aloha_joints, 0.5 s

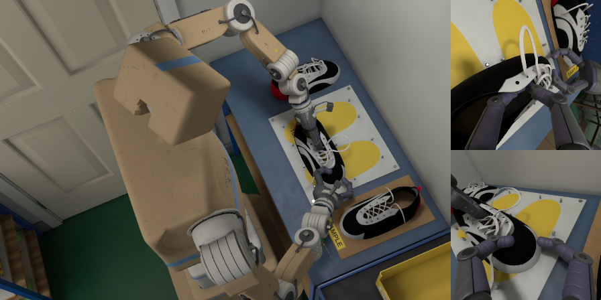R joints 9 16 -44 76 -9 -6 123, 428 -41 37, 63 63 -45, 59 -77 -26, 34, tips 0 -26 129, 0 25 131. L joints 73 21 -122 77 -14 7 -139, 415 60 57, 11 -60 -79, -32 -77 55, 0, tips 0 6 146, 0 -5 148. Torso joints 620. Base. Camera 51 -580 1660, 5 43 -90, 92 -37 -12
[1.267, 0.363, -2.135, 1.338, -0.246, 0.119, -2.427, 0.00, 0.000, 0.006, 0.146, 0.000, -0.005, 0.148, 0.156, 0.281, -0.775, 1.331, -0.151, -0.110, 2.145, 0.27, 0.000, -0.026, 0.129, 0.000, 0.025, 0.131, 0.620, 0.000, 0.000, 0.000]

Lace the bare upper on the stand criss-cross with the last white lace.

[1.264, 0.383, -2.086, 1.283, -0.290, 0.268, -2.319, 0.00, 0.000, -0.012, 0.136, 0.000, 0.022, 0.132, 0.157, 0.275, -0.778, 1.317, -0.145, -0.108, 2.136, 0.27, 0.000, -0.025, 0.131, 0.000, 0.025, 0.131, 0.620, 0.000, 0.000, 0.000]
